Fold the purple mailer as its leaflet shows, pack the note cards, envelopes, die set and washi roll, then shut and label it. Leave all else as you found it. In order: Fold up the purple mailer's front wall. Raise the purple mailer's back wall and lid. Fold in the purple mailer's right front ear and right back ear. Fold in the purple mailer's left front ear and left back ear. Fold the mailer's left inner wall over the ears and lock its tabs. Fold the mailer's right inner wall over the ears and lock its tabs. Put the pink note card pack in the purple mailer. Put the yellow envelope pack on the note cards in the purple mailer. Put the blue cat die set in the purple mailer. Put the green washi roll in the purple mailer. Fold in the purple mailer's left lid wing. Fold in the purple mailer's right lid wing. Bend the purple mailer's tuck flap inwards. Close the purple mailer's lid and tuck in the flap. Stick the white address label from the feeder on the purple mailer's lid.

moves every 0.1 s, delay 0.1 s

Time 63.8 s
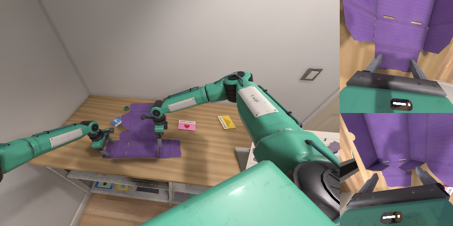C545 R483669364500599485498515599110e565573359 L402688358520598500502500400080e373586281 E477545

R498509482
R499510482500500499500
R500512484501500499500
R500511489502500500500
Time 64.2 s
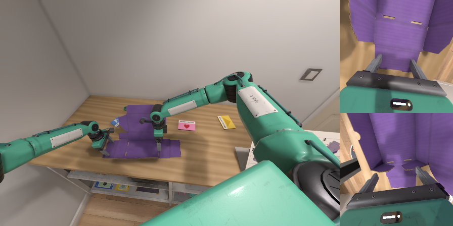C544 R483670357500599488498512599109e564573359 L402689358520598500502500400080e373586282 E477545

R500510494504500500500
R500509501503500500500
R500508506502500500484e498500500
R500508511502500500500e498500500
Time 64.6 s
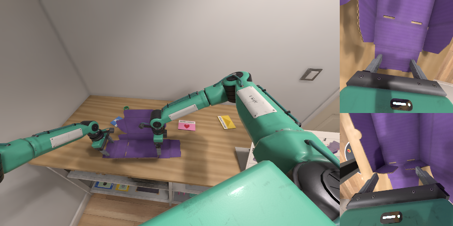C544 R483672355500600495498505600109e564573359 L402689358520598500502500400080e373586282 E477545

R500508512501500499473e498502500
R500510511501500499500e497504500
R499510508501500500489e497503500
R500511507
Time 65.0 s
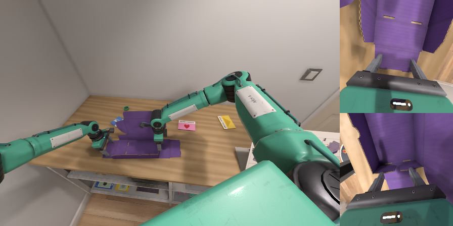C544 R483673359500600499498501600063e563573359 L402689358520598500502500400080e373586282 E477545

R500510505
R500511504
R500511504499500499500
hold
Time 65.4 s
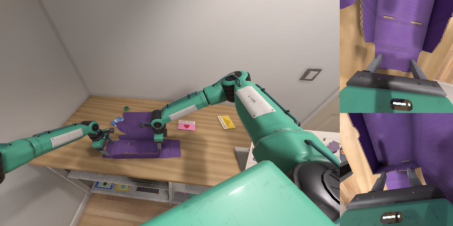C544 R483674360500600500498500600060e563573360 L402689358520598500502500400080e373587282 E477545

hold
R501515502499500500510 L502520498
R502519500 L501515498
R502520500 L501506498e498498499
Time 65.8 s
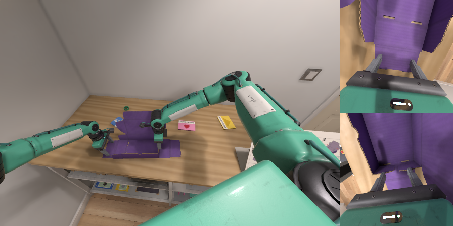C544 R483673359499600501498499600067e563573360 L402689358520598500502500400080e373586282 E477545

L502497497
L505492486500496498500
L508489476500493497516
L515494468500487497500e478485481
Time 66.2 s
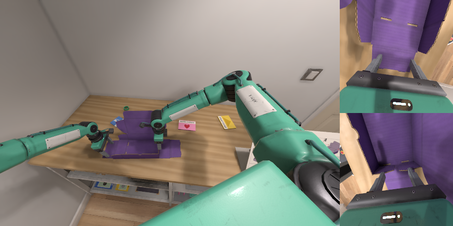C545 R483673359499600501498499600066e564572359 L405686352522598502507500400094e368582277 E477545

L522500471500483497515e485488487
L518502492500487496500
L508503516501492495500
L503503530502494494500
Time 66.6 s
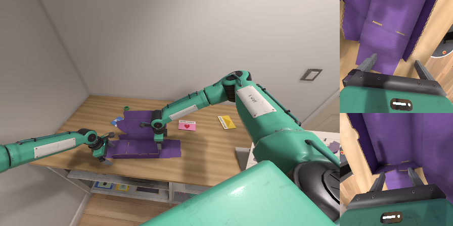C544 R483673359499600501498499600067e564572359 L411686348526596507526500403109e365581275 E477545

L502502533504493493500
L503501534506492493500
L503499535508492493500e509513505
L502498534508498494500
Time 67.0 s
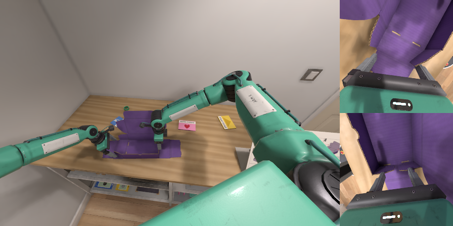C545 R483673359499600501498499600067e564572359 L412686363535591519537506407110e369587276 E477545

L500497531507507496500
L498498526506517497500
L496498521506523497500
L497499512504524497500
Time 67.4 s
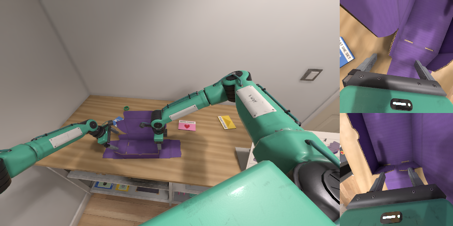C545 R483673359499600501498499600067e564572359 L411685372544588518516512402109e377595280 E477545

L500500504502524498500
L501501500500524499500
L501502497499522500500
L501503484497514501500e502497504
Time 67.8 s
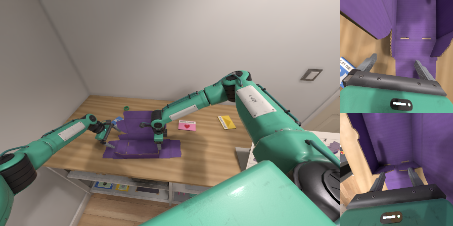C545 R483673359499600501498499600067e564572359 L411685372549587502483512402109e387598286 E477545

L501505468495507504500e478491489
L500505460495508509500e471485484
L502505461498512514500e476482489
L505503467500513517500e482477494
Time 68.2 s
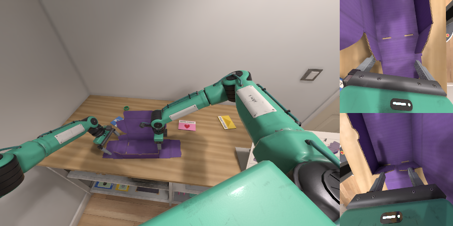C545 R483673359499600501498499600066e565572359 L412686356535593491466504406110e377592282 E477545

L509501473501510517500
L513500486502497516500
L515501497504485514496
L512501508505487511500
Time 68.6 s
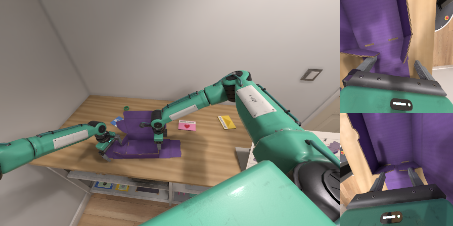C545 R483673359499600501498499600066e564572359 L417686350513599497473501404105e374583282 E477545

L508500515505494509481
L509501516504493507500
L512500514504488506482e515494514
L516500510503485505500e515494513
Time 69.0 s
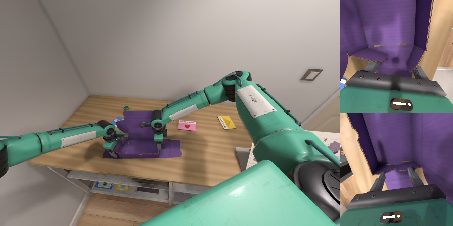C545 R483673359499600501498499600066e564572359 L420686356504600503483504401069e379581287 E477545

L521500507502486503491e515496512
L526501504502489501500
L527501502501493500500
L525501502501496500500
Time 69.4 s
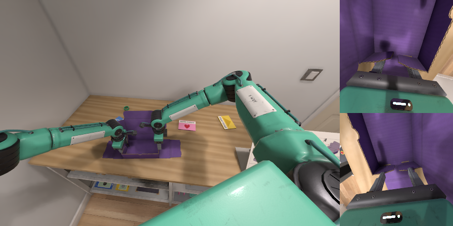C545 R483673359499600501498499600066e564572359 L431686357500600506500506400059e385580292 E477545

L522501502500498500509
L517501502500499500500
L512500502500499500516
L508501502
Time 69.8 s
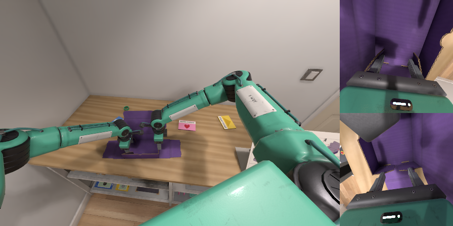C545 R483673359499600501498499600067e564572359 L437686358499600507502507400084e388580294 E477545

L505501501
L500501501
L495501500500500500492
L488501500
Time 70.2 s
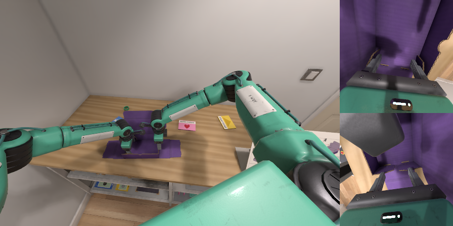C545 R483673359499600501498499600067e564572359 L437686358499600507502507400084e388581294 E477545

L483501499499501499477e491497495
L479501500499501498500
L474500500499500497471
L470500499498497495500
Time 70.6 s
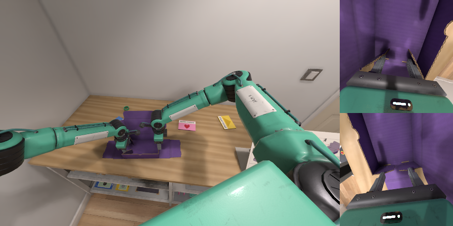C545 R483673359499600501498499600067e564572359 L429686357502600506502506400054e383580291 E477545

L466498499498493493506
L466497500497485493500
L468496501496477494500e484500486
L475497501496471496500e489498491
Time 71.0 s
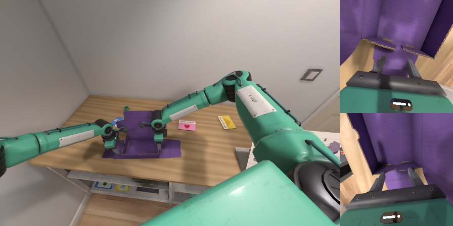C545 R483673359499600501498499600067e564572359 L415685357511599504522501403060e375581284 E477545

L480497501496468498500e492497494
L485498501495467499500e496497497
L487498502495466500500e499497500
L488499502495465500500e499497500
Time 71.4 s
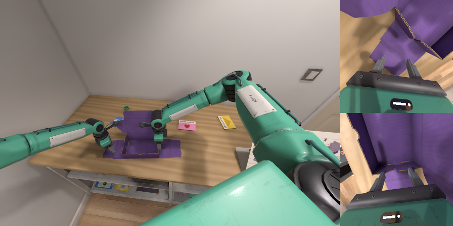C545 R483673359499600501498499600067e564572359 L407683357511599503570494429060e373580282 E477545

L488500501495465500500e499498500
L489500501495465501500e499498499
L489500501495466501500e500498500
L490502501495467501500e501499500
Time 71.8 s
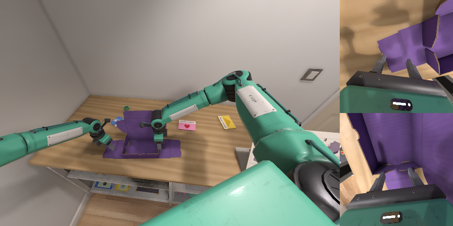C545 R483673359499600501498499600067e564572359 L403683357510600502594492466060e372579282 E477545

L490504501496469500500e501501501
L494510501497477500500
L496515502498487500500
L499516501499494500500
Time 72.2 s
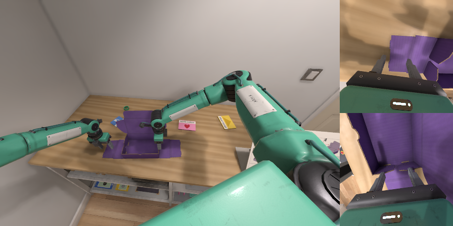C545 R483673359499600501498499600067e564572359 L399687357509600500600491501060e373581282 E477545

L500512501
L501508501
L501507501
hold
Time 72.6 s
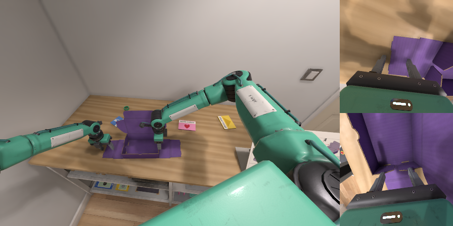C544 R483673359499600501498499600067e564572359 L399689357508600500600492502059e374582283 E477545

hold
R504521500498500498500 L502505501
L503504501
L506502501
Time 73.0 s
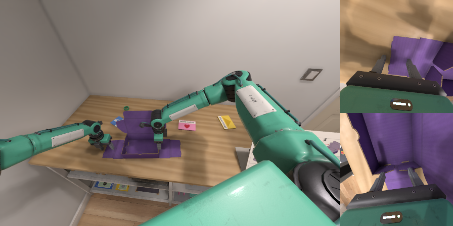C544 R483673359499600500498500600066e564572359 L399689357508600500600492503060e374582283 E477545

L509501501
L511500501
L510500501
L507501501
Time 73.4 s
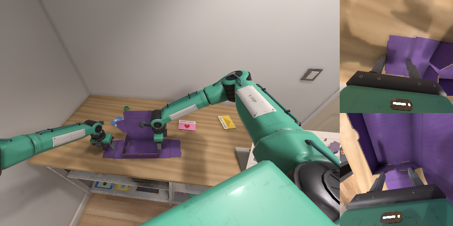C545 R483673359499600500498500600066e564572359 L402688357508600500600492502060e375582284 E477545

L505501502
L505500501
L505498501
L505496501
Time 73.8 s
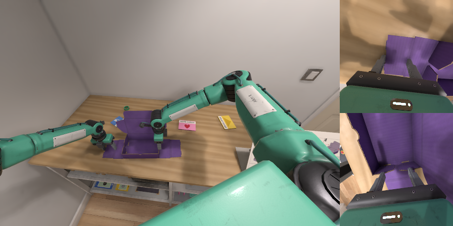C545 R483673359499600500498500600066e564572359 L403688357508600500600492502061e375582284 E477545

L505494501
L506492501
L507490501e499492501
L509489501e499491501
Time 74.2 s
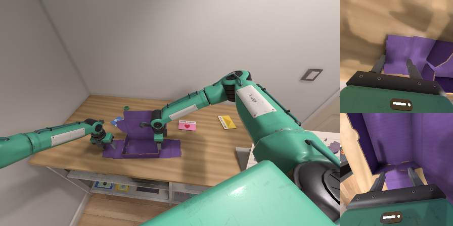C545 R483673359499600500498500600066e564572359 L403685357508600500600492502061e374579283 E477545

L511488501e500490502
L513487501e500492502
L516487501
L518489501
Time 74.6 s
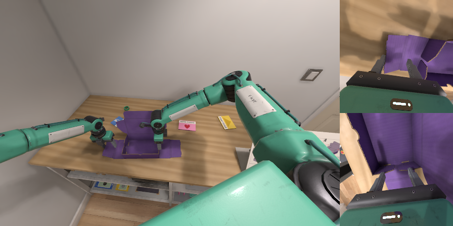C545 R483673359499600500498500600066e564572359 L406679357508600501600492503061e374575284 E477545

L517492501499501497500
L507498501500501490500
L494505501500501483500
L485510501500500479500
